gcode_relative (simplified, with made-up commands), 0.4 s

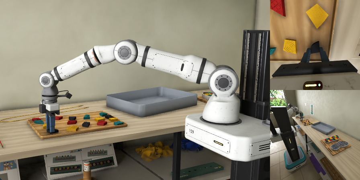R 624 -478 28, 1 -1 -100, -9 100 -1, 32. Base. Camera 1015 1004 492, -48 -86 -19, -87 48 1

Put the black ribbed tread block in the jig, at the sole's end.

G91 G1 X-8.3 Y-0.3 Z42.9 A0.5 B-0.1 C2.5 S28.4
